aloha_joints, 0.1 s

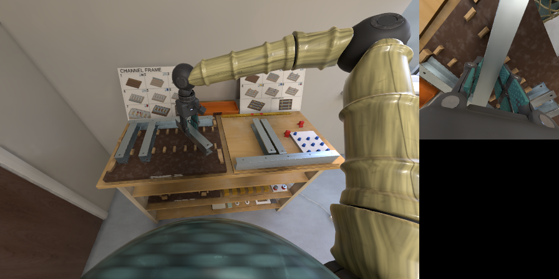R joints 118 21 72 110 112 74 43, 618 89 127, 0 2 -100, -63 78 2, 34. Torso joints 553. Base. Head 0 46. Camera 131 0 553, 70 0 -72, 0 -100 0
[2.051, 0.361, 1.252, 1.915, 1.961, 1.286, 0.749, 0.31, 0.553, 0.000, 0.000, 0.000, 0.000, 0.800]

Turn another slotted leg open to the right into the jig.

[2.069, 0.259, 1.238, 1.851, 2.004, 1.245, 1.035, 0.22, 0.553, 0.000, 0.000, 0.000, 0.000, 0.799]
